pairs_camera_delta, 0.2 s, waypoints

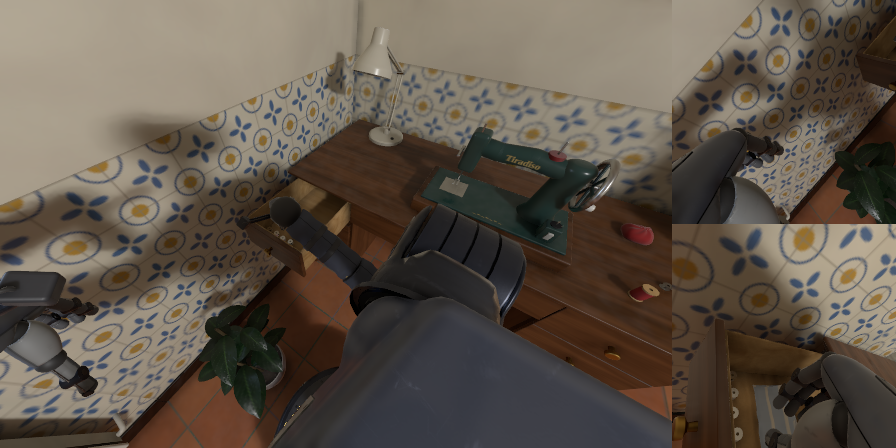R -180 -4 746, -5 53 85, -35 -80 48, 20, tips 15 30 124, 21 64 125, 4 65 125, -13 65 121, -28 67 109. L -334 161 301, 6 69 72, 64 53 -56, 96, tips 15 12 123, 21 -106 124, 4 -106 125, -13 -107 122, -28 -104 102. Camera 1349, 0 -65 -76

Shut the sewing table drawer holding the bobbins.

R: position x=-3 y=+7 z=-6 rotation rx=+0.5 ry=+1.9 rz=+2.3 grip=+1 thumb thumb_x=+0 thumb_y=+0 thumb_z=+0 index index_x=+0 index_y=+0 index_z=+0 middle middle_x=+0 middle_y=+0 middle_z=+1 ring ring_x=+0 ring_y=+0 ring_z=+0 little little_x=+0 little_y=+0 little_z=+0 | L: position x=+0 y=+0 z=+0
